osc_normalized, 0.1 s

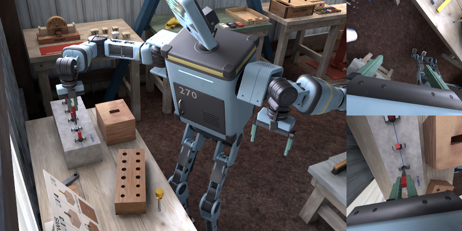R 428 -456 231, 0 1 -100, -87 50 1, 14. L 290 405 361, 0 0 -100, 0 -100 0, 110. Base. Camera 1240 649 1095, -68 -47 -56, -58 81 3

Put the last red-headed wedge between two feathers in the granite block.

[0.008, 0.000, -0.048, 0.000, 0.000, 0.000, 1.00, 0.000, 0.000, 0.000, 0.000, 0.000, 0.000, -1.00, 0.000, 0.000, 0.000]
